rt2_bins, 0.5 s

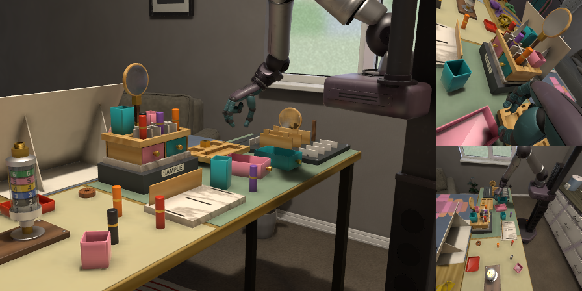R 491 133 149, 3 7 -100, 50 86 8, 32, tips 15 23 124, 23 70 125, 6 70 125, -10 40 66, -21 39 60. Base. Camera -621 1188 452, 73 -64 -24, -65 -76 1

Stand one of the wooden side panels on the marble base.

0 153 40 133 124 128 195 171 128 128 128 128 128 128 128 128 128 128 128 128 128 128 128 128 128 128
